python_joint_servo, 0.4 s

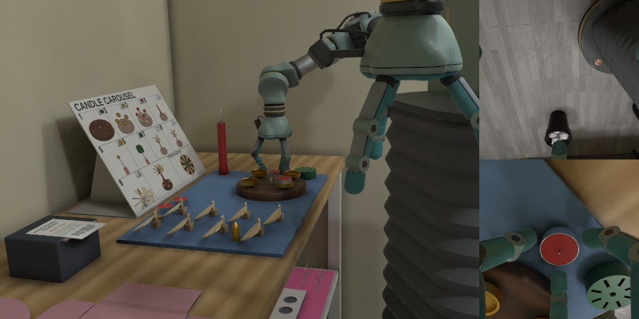R joints 69 94 -96 98 -114 75 -6, 298 -594 32, 0 0 -100, -98 17 0, 49, tips 0 -32 146, 28 16 146, -29 16 147. L joints 92 64 -72 132 -123 131 -68, 348 288 255, 0 0 -100, 0 -100 0, 142, tips 0 82 147, 71 -41 147, -71 -41 147. Torso joints 424. Base. Camera 590 781 389, -13 -96 -23, -99 15 -4
right.servo_j([1.211, 1.633, -1.668, 1.707, -1.985, 1.317, -0.111])
right.gripper.move(0.049)
right.move_thumb(0.000, -0.032, 0.146)
right.move_index(0.028, 0.016, 0.146)
right.move_middle(-0.029, 0.016, 0.147)
left.servo_j([1.613, 1.112, -1.252, 2.303, -2.149, 2.294, -1.181])
left.gripper.move(0.142)
left.move_thumb(0.000, 0.082, 0.147)
left.move_index(0.071, -0.041, 0.147)
left.move_middle(-0.071, -0.041, 0.147)
torso.move(0.424)
base.move(0.000, 0.000, 0.000)

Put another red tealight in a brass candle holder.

right.servo_j([1.205, 1.630, -1.674, 1.703, -1.981, 1.300, -0.104])
right.gripper.move(0.044)
right.move_thumb(0.000, -0.028, 0.146)
right.move_index(0.024, 0.014, 0.146)
right.move_middle(-0.025, 0.014, 0.147)
